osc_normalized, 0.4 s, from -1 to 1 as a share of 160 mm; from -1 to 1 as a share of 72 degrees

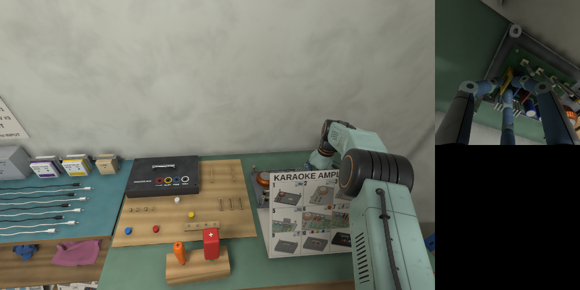R 640 -216 60, -1 0 -100, -5 100 0, 18, tips 0 -18 146, 14 9 146, -14 9 146. Base. Camera 55 209 762, 75 -1 -66, -2 -100 0

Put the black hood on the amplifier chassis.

[0.003, 0.000, 0.350, 0.000, 0.000, 0.000, 0.74, 0.000, 0.000, 0.000, 0.000, 0.000, 0.000, 0.000, 0.000, 0.000, 0.000, 0.000, 0.000]
